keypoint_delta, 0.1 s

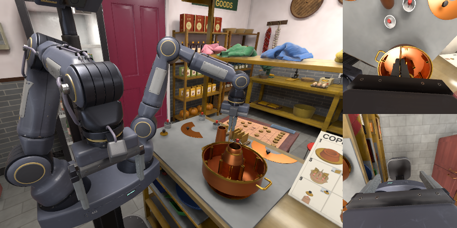R -124 286 269, 0 100 0, -79 0 -61, 110. L 277 368 685, 0 100 0, 88 1 -47, 2. Base. Camera 1458, 0 40 92, 100 1 0

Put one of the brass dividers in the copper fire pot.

R500500500 L516512472497499502504499496 B500500500
